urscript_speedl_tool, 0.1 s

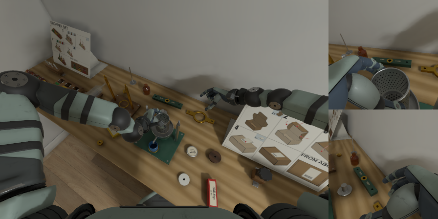R 184 492 400, -66 75 -8, -11 1 99, 47, tips 13 -1 104, 13 80 105, 5 36 62, -8 34 55. L -13 536 329, 61 78 16, 25 0 -97, 61, tips 12 -3 105, 20 -76 106, 5 -76 105, -8 -37 47. Base. Head 0 54. Camera 694, 0 81 59, 100 0 0

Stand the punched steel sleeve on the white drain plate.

speedl(in_tool([0.000, 0.000, 0.000, 0.00, 0.00, 0.00]), a=5) # right
rq_move(106) # right
set_thumb([0.000, 0.000, 0.000]) # right
set_index([0.000, 0.000, 0.000]) # right
set_middle([0.000, 0.000, 0.000]) # right
set_ring([0.000, 0.000, 0.000]) # right
speedl(in_tool([-0.024, -0.004, 0.025, 0.00, 0.00, 0.00]), a=5) # left
rq_move(110) # left
set_thumb([0.000, 0.000, 0.000]) # left
set_index([0.000, 0.000, 0.000]) # left
set_middle([0.000, 0.000, 0.000]) # left
set_ring([0.000, 0.000, 0.000]) # left
set_base([0.000, 0.000, 0.00])
set_head([0.00, 0.00])
